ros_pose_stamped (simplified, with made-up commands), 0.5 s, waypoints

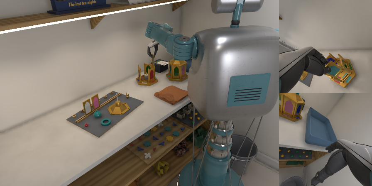R 399 -253 142, 0 0 -100, 100 0 0, 96, tips 15 -12 123, 21 106 124, 4 106 125. L 595 319 211, 1 0 -100, 0 -100 0, 0, tips 15 -40 125, 21 -56 125, 4 -53 125. Base. Camera -878 512 733, 87 -4 -50, -8 -100 -6
right_pose: {position: {x: 0.3990, y: -0.2534, z: 0.1417}, orientation: {x: -0.707, y: -0.707, z: 0.000, w: 0.000}}
right_gripper: {position: 0.0960}
right_thumb: {thumb_x: 0.0150, thumb_y: -0.0120, thumb_z: 0.1231}
right_index: {index_x: 0.0212, index_y: 0.1056, index_z: 0.1243}
right_middle: {middle_x: 0.0040, middle_y: 0.1063, middle_z: 0.1253}
left_pose: {position: {x: 0.5947, y: 0.3189, z: 0.2107}, orientation: {x: 1.000, y: -0.002, z: 0.003, w: 0.000}}
left_gripper: {position: 0.0001}
left_thumb: {thumb_x: 0.0151, thumb_y: -0.0395, thumb_z: 0.1246}
left_index: {index_x: 0.0208, index_y: -0.0558, index_z: 0.1250}
left_middle: {middle_x: 0.0041, middle_y: -0.0535, middle_z: 0.1248}
base: {forward: 0.0000, left: 0.0000, turn_left: 0.000}

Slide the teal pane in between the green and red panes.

right_pose: {position: {x: 0.3989, y: -0.2533, z: 0.1418}, orientation: {x: -0.707, y: -0.707, z: 0.000, w: 0.000}}
left_pose: {position: {x: 0.5951, y: 0.3187, z: 0.1403}, orientation: {x: 1.000, y: -0.002, z: 0.004, w: 0.000}}
left_gripper: {position: 0.0000}
left_thumb: {thumb_x: 0.0144, thumb_y: -0.0509, thumb_z: 0.1209}
left_index: {index_x: 0.0205, index_y: -0.0503, index_z: 0.1230}
left_middle: {middle_x: 0.0045, middle_y: -0.0472, middle_z: 0.1215}
base: {forward: -0.0001, left: 0.0001, turn_left: 0.000}
